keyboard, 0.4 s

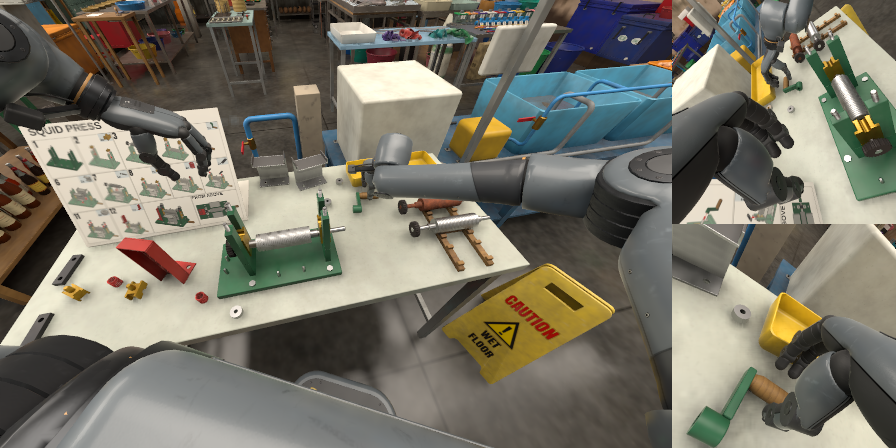R 102 469 534, 0 100 0, -6 0 100, 40, tips 17 19 124, 26 75 125, 6 76 125, -15 76 121. L -290 269 360, 0 100 0, -90 0 -43, 32, tips 16 -22 123, 26 -71 125, 6 -71 125, -15 -71 121. Base. Head 14 50. Camera 1309, 0 77 64, 100 0 0

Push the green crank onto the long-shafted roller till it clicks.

R> d1 f19
